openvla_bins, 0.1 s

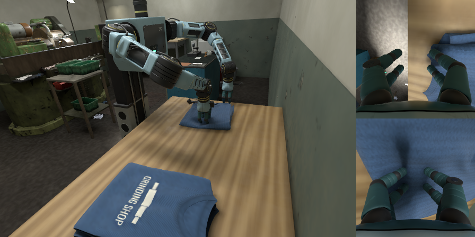R 151 1 1055, 15 74 66, 32 -67 67, 30, tips 19 -23 131, 19 23 131, -19 23 131, -19 -23 131. L 329 -134 1261, 13 77 63, -33 63 -70, 50, tips 19 33 131, 19 -33 131, -19 -33 131, -19 33 131. Base. Camera 536, -6 -88 -47

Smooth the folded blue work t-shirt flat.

128 128 128 128 128 128 75 128 128 128 128 128 128 128 128 128 128 128 128 127 123 127 128 128 128 113 128 128 128 128 128 128 128 128 128 128 128 128 128 128 128
